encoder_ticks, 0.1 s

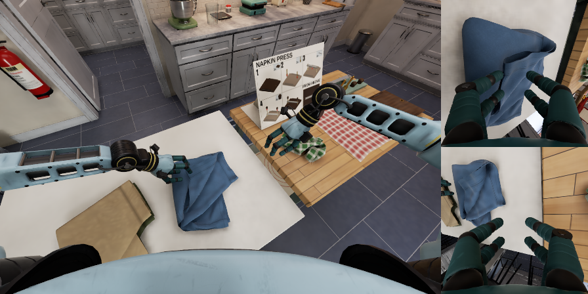R joints 81 63 -86 105 -71 78 -72, 433 -199 178, -14 41 -90, 30 -85 -43, 34, tips 18 -25 131, 19 25 131, -19 25 131, -19 -25 131. L joints 94 71 -124 128 -100 33 -11, 384 146 94, 19 -52 -83, 35 -75 56, 36, tips 18 26 132, 19 -26 131, -19 -26 131, -19 26 131. Torso joints 710. Base. Head 0 54. Camera 126 0 620, 58 0 -81, 0 -100 0
2969,2770,1066,3240,1242,2932,1234,34,18,-25,131,19,25,131,-19,25,131,-19,-25,131,3112,2856,643,3505,915,2420,1921,36,18,26,132,19,-26,131,-19,-26,131,-19,26,131,710,0,0,2048,2048,2667

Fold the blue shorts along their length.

2974,2768,1068,3229,1243,2943,1229,34,18,-25,131,19,25,131,-19,25,131,-19,-25,131,3099,2847,639,3503,896,2396,1891,35,18,26,132,19,-26,131,-19,-26,131,-19,26,131,710,0,0,2048,2047,2666
